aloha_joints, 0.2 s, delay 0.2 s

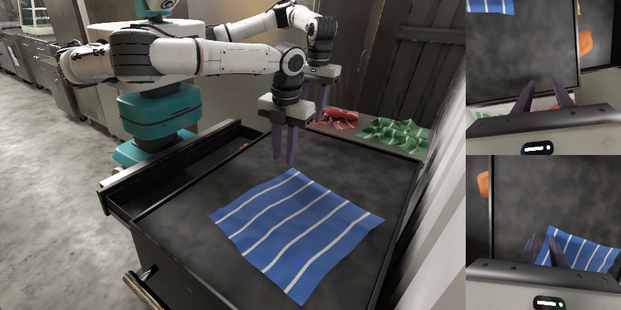R joints 103 8 -102 70 -73 79 -28, 526 12 1009, 2 10 -99, 100 -4 2, 29. L joints 116 43 -113 93 -72 84 -48, 496 239 1045, 2 0 -100, -100 6 -2, 47. Torso joints 401. Base. Camera 780 -538 1382, -52 67 -53, 79 61 0
[2.024, 0.749, -1.966, 1.625, -1.263, 1.473, -0.835, 0.37, 1.793, 0.136, -1.788, 1.220, -1.268, 1.374, -0.490, 0.23, 0.401, 0.000, 0.000, 0.000]

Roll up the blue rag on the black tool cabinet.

[1.956, 0.560, -1.926, 1.502, -1.250, 1.450, -0.833, 0.37, 1.832, 0.365, -1.823, 1.418, -1.286, 1.401, -0.500, 0.29, 0.402, 0.000, 0.000, 0.000]
